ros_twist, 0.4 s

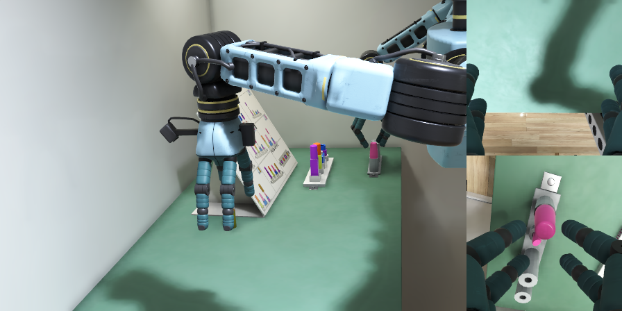R 254 -502 89, 0 0 -100, 96 26 0, 30, tips 19 -23 131, 19 23 131, -19 23 131, -19 -23 131. L 424 394 249, 0 0 -100, 0 -100 0, 112, tips 19 66 131, 19 -66 131, -19 -66 131, -19 66 131. Base. Camera 170 1223 582, 27 -92 -29, -96 -25 -8

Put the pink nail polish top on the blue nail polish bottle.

right_twist: {linear: {x: 0.001, y: -0.001, z: -0.002}, angular: {x: 0.00, y: 0.00, z: 0.00}}
right_gripper: {position: 0.012}
right_thumb: {thumb_x: 0.000, thumb_y: 0.027, thumb_z: 0.001}
right_index: {index_x: 0.000, index_y: -0.027, index_z: 0.000}
right_middle: {middle_x: 0.000, middle_y: -0.029, middle_z: 0.002}
right_ring: {ring_x: 0.000, ring_y: 0.028, ring_z: 0.000}
left_twist: {linear: {x: 0.000, y: 0.000, z: 0.000}, angular: {x: 0.00, y: 0.00, z: 0.00}}
left_gripper: {position: 0.112}
left_thumb: {thumb_x: 0.000, thumb_y: 0.000, thumb_z: 0.000}
left_index: {index_x: 0.000, index_y: 0.000, index_z: 0.000}
left_middle: {middle_x: 0.000, middle_y: 0.000, middle_z: 0.000}
left_ring: {ring_x: 0.000, ring_y: 0.000, ring_z: 0.000}
cmd_vel: {linear: {x: 0.000, y: 0.000}, angular: {z: 0.000}}
